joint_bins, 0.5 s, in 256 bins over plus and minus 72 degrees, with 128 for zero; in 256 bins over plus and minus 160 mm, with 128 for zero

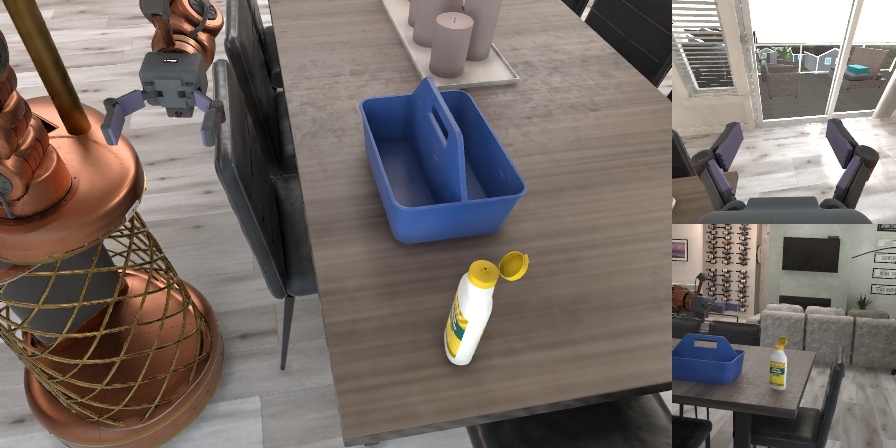R joints -40 3 -5 30 -76 28 -54, 533 22 408, 60 -79 -7, -79 -61 4, 96. Torso joints 505. Camera 954 -223 753, -39 55 -74, 81 58 0

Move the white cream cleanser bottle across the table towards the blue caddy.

141 126 118 132 109 111 137 255 127
